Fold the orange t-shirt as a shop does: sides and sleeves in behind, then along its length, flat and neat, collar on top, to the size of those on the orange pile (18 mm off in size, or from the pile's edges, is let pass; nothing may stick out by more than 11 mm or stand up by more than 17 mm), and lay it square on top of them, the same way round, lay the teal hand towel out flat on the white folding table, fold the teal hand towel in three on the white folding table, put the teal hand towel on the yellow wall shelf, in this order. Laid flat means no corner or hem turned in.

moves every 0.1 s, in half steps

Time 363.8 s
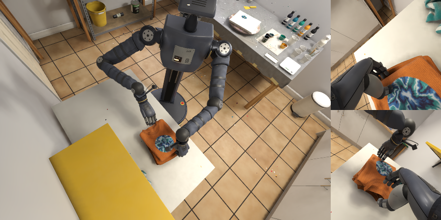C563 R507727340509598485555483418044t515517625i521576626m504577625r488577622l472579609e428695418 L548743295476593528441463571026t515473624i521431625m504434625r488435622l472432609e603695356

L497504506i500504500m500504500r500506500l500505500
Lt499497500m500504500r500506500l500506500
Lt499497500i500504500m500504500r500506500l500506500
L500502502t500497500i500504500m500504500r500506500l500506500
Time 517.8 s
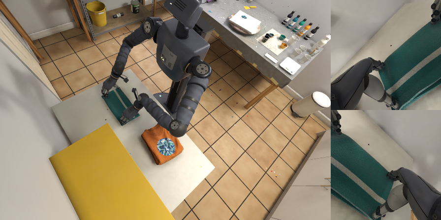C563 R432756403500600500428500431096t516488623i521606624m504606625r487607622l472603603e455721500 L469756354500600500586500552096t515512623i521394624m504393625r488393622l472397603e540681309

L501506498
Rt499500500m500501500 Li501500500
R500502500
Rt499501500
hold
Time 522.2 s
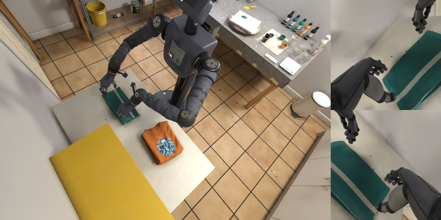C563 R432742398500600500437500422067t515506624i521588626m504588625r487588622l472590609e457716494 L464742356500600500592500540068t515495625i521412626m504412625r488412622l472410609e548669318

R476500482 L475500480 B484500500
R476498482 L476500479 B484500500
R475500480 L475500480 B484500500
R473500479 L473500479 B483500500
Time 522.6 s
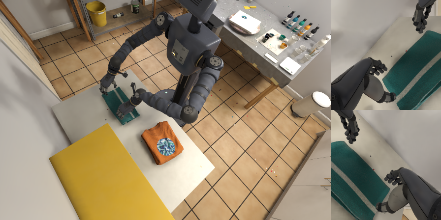C563 R432742398500600500437500422067t515506624i521588626m504588625r487588622l472590609e461715493 L464742356500600500592500540068t515495625i521412626m504412625r488412622l472410609e552669323

R473500479 L473500479 B483500500
R473498479 L475498480 B483500500
R473498479 L473498479 B483500500
R473500479 L473500479e484492508 B483500500
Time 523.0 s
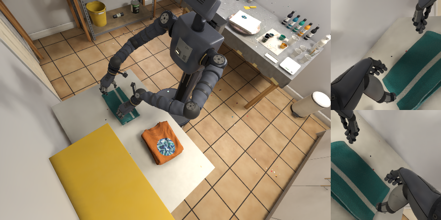C563 R432741398500600500437500422067t515506624i521588626m504588625r487588622l472590609e465714493 L464742356500600500592500540068t515495625i521412626m504412625r488412622l472410609e555669329

R473500479 L473500479 B483500500
R473500479 L473498479 B483500500
R475500480 L475500480 B483500500
R476500479 L476500479 B484500500
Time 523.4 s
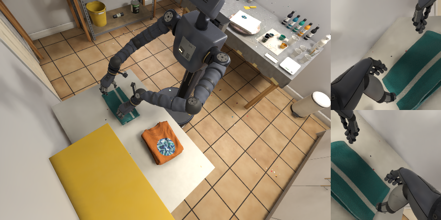C563 R432742398500600500437500422067t515506624i521588626m504588625r487588622l472590609e470713492 L464742356500600500592500540068t515495625i521412626m504412625r488412622l472410609e558669336

R475498480 L475498480 B484500500
R475500480 L475500480 B484500500
R476500482 L476500482 B485500500
R478500483 L478500483 B486500500
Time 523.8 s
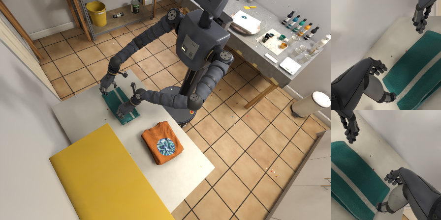C563 R432741398500600500437500422067t515506624i521588626m504588625r487588622l472590609e474711490 L464742356500600500592500540068t515495625i521412626m504412625r488412622l472410609e560669342

R478498483 L478500483 B486500500
R479500484 L479500481 B486500500
R481500485 L481500485 B487500500
R483500486 L483500486 B488500500
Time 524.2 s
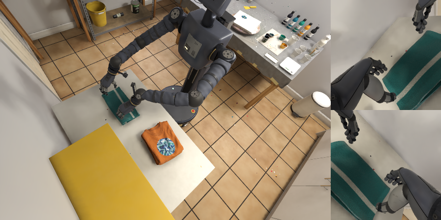C563 R432742398500600500437500422067t515506624i521588626m504588625r487588622l472590609e478709489 L464742356500600500592500540068t515495625i521412626m504412625r488412622l472410609e562670348

R483500486 L483500486e484496511 B489500500
R483500486 L483500486 B490500500
R486500489 L484498488 B491500500
R487498490 L487500490 B492500500
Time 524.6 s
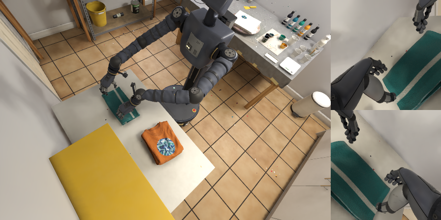C563 R432742398500600500437500422067t515506624i521588626m504588625r487588622l472590609e481707488 L464742356500600500592500540068t515495625i521412626m504412625r488412622l472410609e563670353

R489498491 L489500491 B493500500
R491500493 L491500493 B493500500
R492502494 L492500494 B494500500
R494500495 L494500495 B496500500
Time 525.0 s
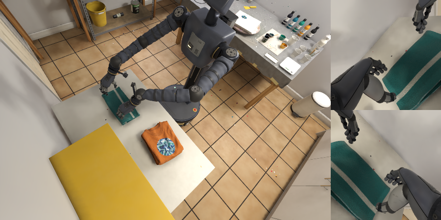C563 R432742398500600500437500422067t515506624i521588626m504588625r487588622l472590609e483705488 L464742356500600500592500540068t515495625i521412626m504412625r488412622l472410609e564671356

R494498495 L494498495 B497500500
L495500496 B497500499
R498502499
R500500500
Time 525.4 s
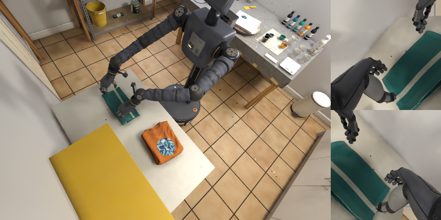C563 R432741398500600500437500422067t515506624i521588626m504588625r487588622l472590609e484705487 L464742356500600500592500539068t515495625i521412626m504412625r488412622l472410609e564671357

hold
hold
hold
hold
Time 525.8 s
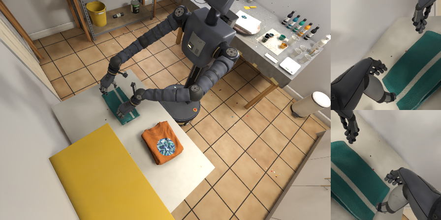C563 R432742398500600500437500422067t515506624i521588626m504588625r487588622l472590609e484705487 L464742356500600500592500539068t515495625i521412626m504412625r488412622l472410609e564671357

R501502498 L500502500
R501508498 L499508502
R502516497500498500500 L498518503500502500500
R504524495 L496524502
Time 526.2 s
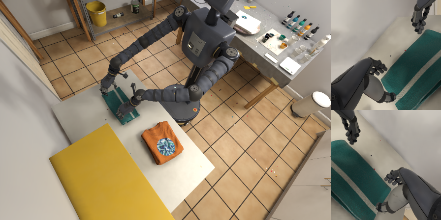C563 R432743398500600500438500422067t515506624i521588626m504588625r487588622l472590609e484705487 L464744356500600500592500539068t515495625i521412626m504412625r488412622l472410609e563672358

R505530494500498500500 L495528504500504500500
R505534494500496500500 L498532503
R504534495 L498534503500502500500
R501534498500498500500 L499536502500502500500
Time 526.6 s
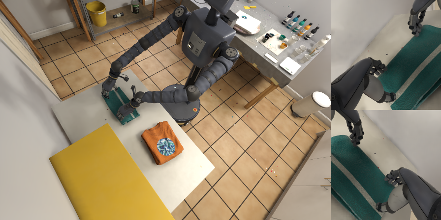C563 R433751396500600500440500420067t515506624i521588626m504588625r487588622l472590609e486707486 L463751357500600500593500537068t515495625i521412626m504412625r488412622l472410609e562677360

R500532500 L499532502500502500500
R500528500 L500526500
R500518500 L500518500
R500510500 L500512500
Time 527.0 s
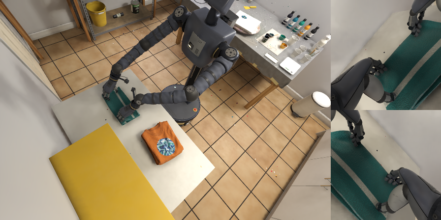C563 R433756396500600500440500420067t515506624i521588626m504588625r487589622l472590609e487708485 L463756357500600500593500536068t515495625i521412626m504412625r488412622l472410609e561680363

hold
hold
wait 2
L503502500
R503502502 L504502501
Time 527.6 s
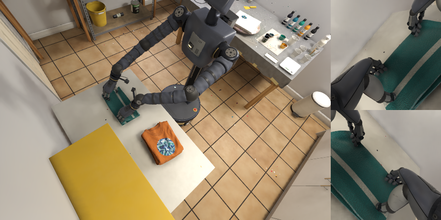C563 R433757396500600500440500420068t515506624i521588626m504588625r488589622l472590609e488708485 L463757357500600500593500536068t515495625i521412626m504412625r488412622l472410609e561681363

R506502505 L506502505i500499500m499500500
R513500510m499500500 L513502510
R519500515 L521502516e512488484
R524502518500498500500 L525502520
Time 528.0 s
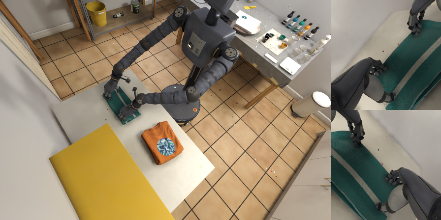C563 R436757398500600500440500420068t515506624i521588626m504588625r487589622l472590609e488710488 L465757359500600500593500536069t515495625i521411626m503411625r488412622l472410609e563679360

R525500520 L527500521
R527502521500500500500 L527500521i501501499
R527500521 L527502521
R527500521m501500500 L528502522m501502501
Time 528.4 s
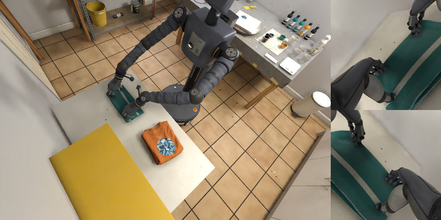C563 R441757402500600500440500420068t515506624i521588626m503588625r487589622l472590609e489714495 L470757363500600500593500536068t515495625i521412625m503411625r488412622l472410609e567678356

R526500522 L528502522t500500499i500500501
R527500521 L528500522m501502500
R527502521 L527502521
R527502518 L524502518
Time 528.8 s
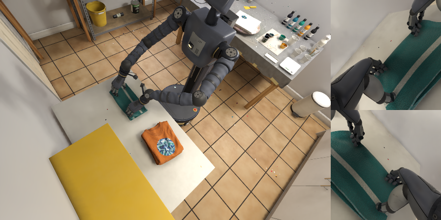C563 R447757407500600500440500420068t515506624i521588626m504588625r487589622l472590609e491717501 L476757367500600500593500536068t515494624i521412626m504412626r488412622l472410609e572678353

R521500516 L521502516t500500501e509494492
R514500511 L515500514
R508500506 L509500507
L505502504
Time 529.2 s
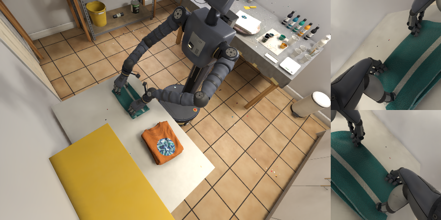C563 R451757410500600500440500420068t515506624i521588626m504588625r487589622l472590609e492718505 L480757371500600500593500536067t515494625i521412626m504412625r488412622l472410609e573678352

R502502501 Lm499501500
hold
hold
R503500502 L503502502
R508500506 L508502506t500501499
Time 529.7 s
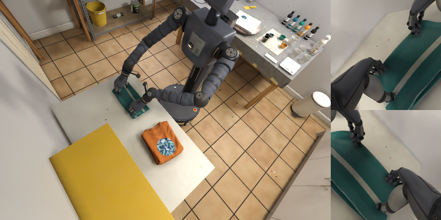C563 R451757410500600500440500420068t515506624i521588626m504588625r487589622l472590609e492718505 L481757371500600500593500536067t515494625i521412626m504412625r488412622l472410609e573678351

R516500512 L516502512
R522500517m499500500 L524502518
R528500522 L530500523i499500499
R533500526 L533500523
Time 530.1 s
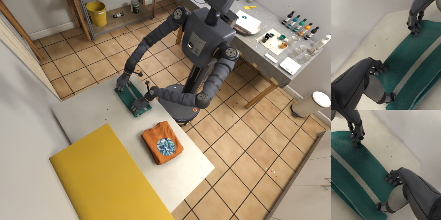C563 R456757413500600500440500420068t515506624i521588626m504588625r487589622l472590609e494720509 L485757374500600500593500536068t515495624i521412625m504412625r488412622l472410609e576678350

R533500526e505504532 L533502526m501501500
R532502525m501500500 L533502526
R533502526 L535502527t500500501i500500501e513498493
R533500526 L535500527
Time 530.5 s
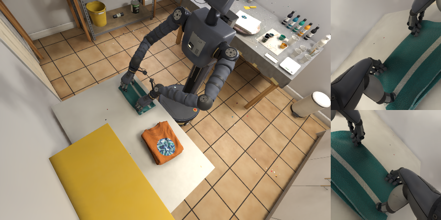C563 R463757419500600500440500420068t515506624i521588626m504589625r487589622l472590609e495721517 L493757380500600500593500536068t515495624i520412625m504412625r488412622l472410609e580679348

R533500526 L533500526
R533500526 L533502526
R533500526 L533502526
R533502526 L533502526i501500500
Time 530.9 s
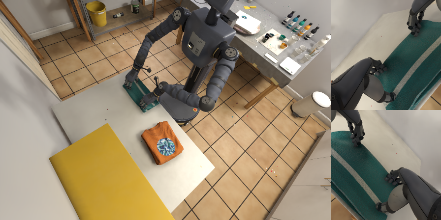C563 R470757425500600500440500420068t515506624i521588626m504589625r487589622l472590609e498722523 L500757385500600500593500536067t515494625i520412626m504412625r488412622l472410609e583680347

R532500525 L533500526
R532500525 L533502526i501500499e508502496
R530502523 L530502523t500501499e505500496
R525502520 L524500518m499501501
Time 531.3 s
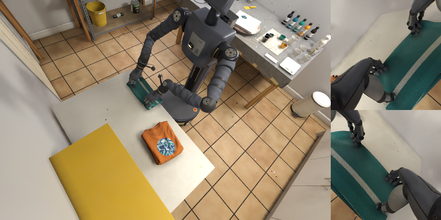C563 R477757430500600500440500420068t515506624i521588626m504589625r487589622l472590609e501723529 L507757391500600500593500536067t515494625i522412625m504412625r488412622l472410609e585681346

R517500513 L517502513i499500500
R509500507 L511502509
R505500504 L505502504
R502500501 L502502501t500500501
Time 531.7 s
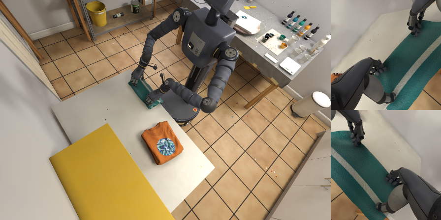C563 R480757432500600500440500420068t515506624i521588626m504589625r487589622l472590609e502723531 L510757393500600500593500536068t515495624i521412625m504412626r488412622l472410609e586682346

Lm500502500
Lm500502499
hold
R500498500t500504500i500496500m500495500r500495500l500496500 L500500500t500496500i500505501m501505500r500504500l500504500
